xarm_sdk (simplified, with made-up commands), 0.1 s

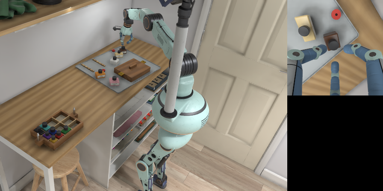R 643 -378 103, 16 -10 -98, 23 -96 14, 39, tips 0 -27 146, 24 14 146, -24 14 146. Base. Camera -463 1268 1115, 37 -71 -60, -83 -54 13
arm.set_servo_cartesian([643.4, -377.7, 103.2, 172.1, -7.5, 14.2])
arm.set_gripper_position(231)
arm.move_thumb(0.0, -27.1, 146.3)
arm.move_index(23.8, 13.8, 146.2)
arm.move_middle(-23.7, 13.5, 146.5)
base.move(0.0, 0.0, 0.0)

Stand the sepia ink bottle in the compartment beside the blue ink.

arm.set_servo_cartesian([644.3, -378.4, 91.2, 171.6, -7.8, 14.2])
arm.set_gripper_position(230)
arm.move_thumb(0.0, -27.6, 146.1)
arm.move_index(23.9, 13.9, 146.2)
arm.move_middle(-23.9, 13.5, 146.4)
base.move(0.0, 0.1, 0.0)
